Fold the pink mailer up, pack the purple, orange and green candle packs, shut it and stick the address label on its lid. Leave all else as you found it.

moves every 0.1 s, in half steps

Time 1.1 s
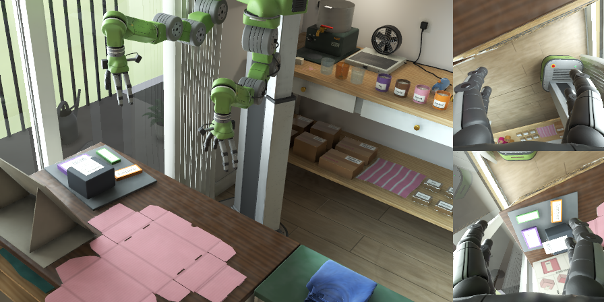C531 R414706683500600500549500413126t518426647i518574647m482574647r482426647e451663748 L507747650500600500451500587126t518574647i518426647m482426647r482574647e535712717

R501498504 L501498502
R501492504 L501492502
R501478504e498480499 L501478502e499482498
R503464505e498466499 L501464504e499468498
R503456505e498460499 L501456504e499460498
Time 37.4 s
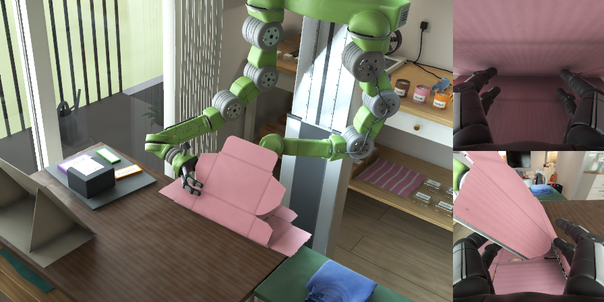C531 R498756621577521440438499421085t518450646i518551647m482552646r482450646e513720697 L520766603450559437579500438100t519558646i518442646m482442647r482558647e627728655

hold
Lt503497501
hold
hold
hold
R501500498
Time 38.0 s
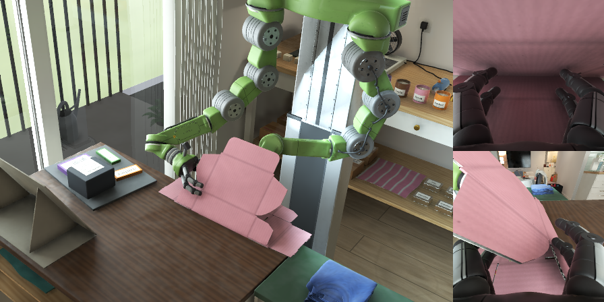C531 R499756622577521440438499421085t518450646i518551647m482549647r482450646e513720697 L520766603450559437579500438100t519558647i518442646m482442647r482558647e627728655

R497498495
R494494492m500494500
R485488479
R472482465503500497500m500496500
R460478450511504491500m500498500 Li500495500
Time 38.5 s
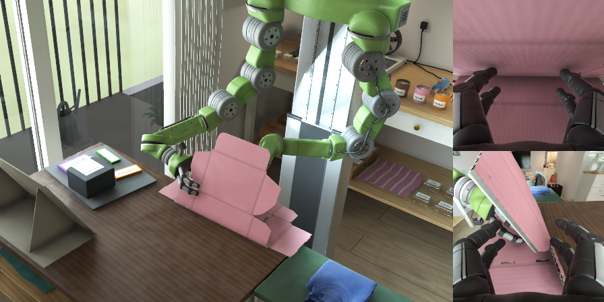C531 R496753618577520440439501421085t518450646i518551647m482546647r482450646e509718694 L520766603450559437579500438100t519558647i518442646m482442647r482558647e627728655

R454476440521510483500
R458474435537518477500m500501500 Lt502497500
R462474434551526474500m500502500
R459476445556530476500m500503500
R450480463551530481500m500504500
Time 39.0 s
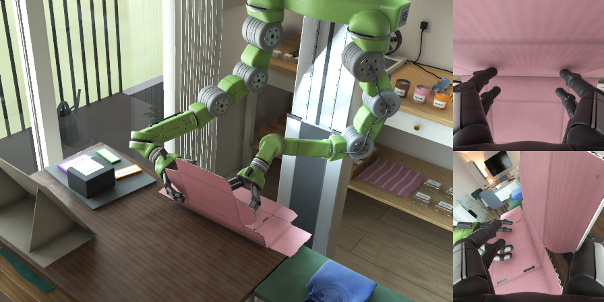C531 R484747601571529436430542442085t518450646i518551647m482547647r482450646e500710685 L520766603450559437579500438100t518558646i518442647m482442647r482558647e627728655

R433488496539524486500
R416496525525516490500
R407502543516508494500
R410504548512504495500
R429504539509504498500m500501500 Li500496500
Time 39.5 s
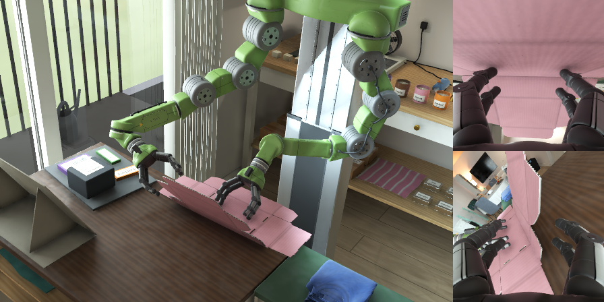C531 R462747608567536435429558459085t518450646i518551647m482550647r482450646e486700684 L520766603450559437579501438100t518558646i518442647m482442647r482558647e627728655

R454502525506502500500
R478500511 Lt502497501
Li500495499
R502502501
hold
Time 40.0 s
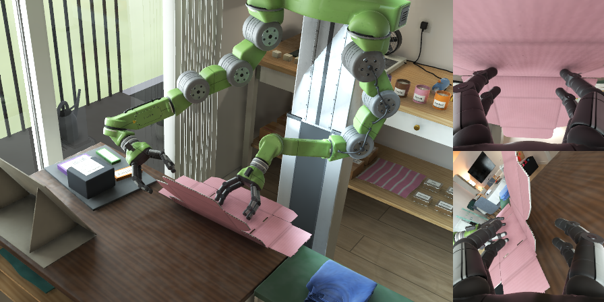C531 R458747611566537435429558461085t518450646i518551647m482550647r482450646e480696684 L520766603450559437579500438100t518558647i518442646m482442647r482558647e627728655

R502502501t500503500i500497500m500498500r500503500
R512502501504496509500t500509500i500492500m500492500r500509500 L507518498
R529504506507490521500t500512500i500488500m500489500r500513500 L509512496
R556506513511480536500i500488500m500489500r500512500 L515502492i500496500
R578508519516472548500t500506500i500495500m500495500r500505500e592536513 L518490488
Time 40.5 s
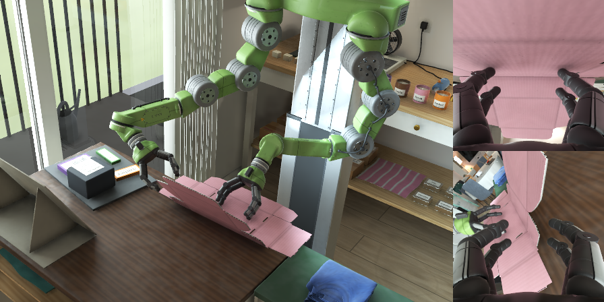C531 R465749613563554444423546457062t518461646i518539647m482540647r482462646e489700686 L521766602451560437579499439100t519554647i518438646m482442647r482558647e628728655

R594506522520466557500t500504500i500495500m500495500r500504500e604542514 L521482483504500499500t502501500i500501500
R599508523520464562500i500495500m500495500r500505500e606534515 L520476479507500496500t500502500i500504501e500496506
R601510526520464562500t500508499i500485498m500486498r500515498e605530518 L520484472516500488500t498503500
R601512526520462562500t500502500i500497500m500497500r500502500 L516490465524500480500t498503499i500503500
R599514525522462562500t500499500i500502500m500502500r500497500 L514494458532500475500
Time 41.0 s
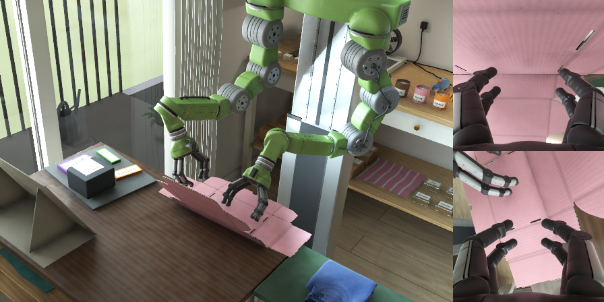C531 R490752620534590473423511437046t518468646i518530646m482531646r482471646e517709691 L526763595458573446579500439100t519558647i518442647m482442647r482558647e625726656

R601518526520464562500 L512498456534500474500
R604518529513472559500i500504500 L512498456535500472500
R610522536503478557500 L512498456535500472500
R616526546485488554500 L514498456535500472500
R617530551470496550500 L514500458532500474500
